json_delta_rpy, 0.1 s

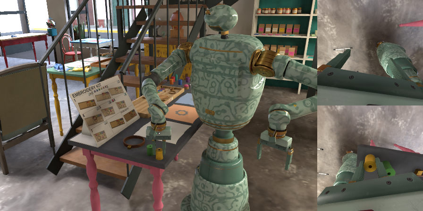R 515 -16 876, -1 0 -100, 66 -75 -1, 31. L 259 402 891, 0 0 -100, 0 -100 0, 110. Base. Camera 1300 796 1520, -65 -67 -35, -71 70 -2

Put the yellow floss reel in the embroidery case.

{"right": {"position": {"x": -0.1, "y": -0.5, "z": 14.8}, "rotation": {"roll": -0.2, "pitch": -0.1, "yaw": -0.5}, "grip": 0.26}}
